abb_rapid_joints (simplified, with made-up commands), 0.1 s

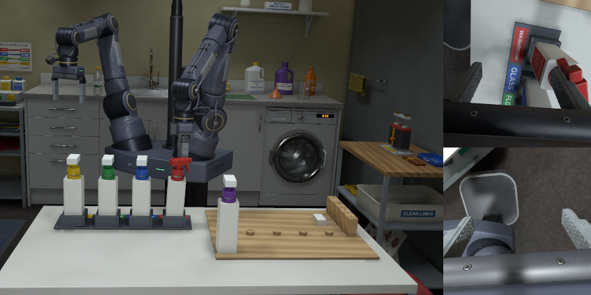R joints -2 -10 6 111 -19 82 11, 306 -259 356, 0 0 -100, 0 -100 0, 110. L joints -42 13 -47 120 -13 50 129, 359 249 215, 0 -1 -100, 82 58 0, 86. Torso joints 579. Base. Camera 1867 1035 635, -90 -39 -22, -40 91 5
T_ROB_R: MoveAbsJ [-2.0,-9.8,5.8,110.8,-19.0,82.3,10.8], v10, fine, tool0;
T_ROB_R: g_MoveTo 110.0;
T_ROB_L: MoveAbsJ [-41.8,13.0,-47.2,119.6,-13.2,50.4,129.1], v10, fine, tool0;
T_ROB_L: g_MoveTo 85.9;
Set_torso [578.6];
Set_base [0.0,0.0,0.0];

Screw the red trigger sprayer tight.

T_ROB_L: MoveAbsJ [-37.1,16.2,-46.6,114.9,-10.3,51.2,123.5], v200, fine, tool0;
T_ROB_L: g_MoveTo 86.2;
Set_base [-0.1,0.2,0.0];
